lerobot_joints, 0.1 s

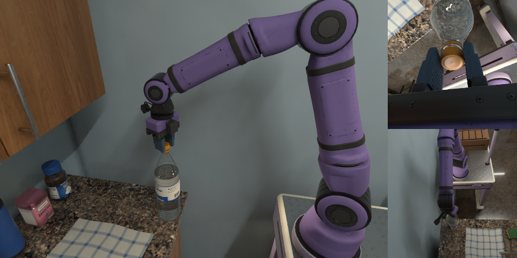R joints 21 15 18 105 -6 60 -155, 765 -128 1232, 0 0 -100, -44 -90 1, 31. Camera 552 465 1640, 17 -85 -49, -98 -19 0
{"j1.pos": 21.3, "j2.pos": 15.2, "j3.pos": 18.2, "j4.pos": 105.4, "j5.pos": -5.7, "j6.pos": 60.4, "j7.pos": -154.8, "grip.pos": 32}

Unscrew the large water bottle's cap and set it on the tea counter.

{"j1.pos": 21.8, "j2.pos": 15.2, "j3.pos": 18.7, "j4.pos": 105.1, "j5.pos": -5.8, "j6.pos": 60.8, "j7.pos": -158.0, "grip.pos": 22}
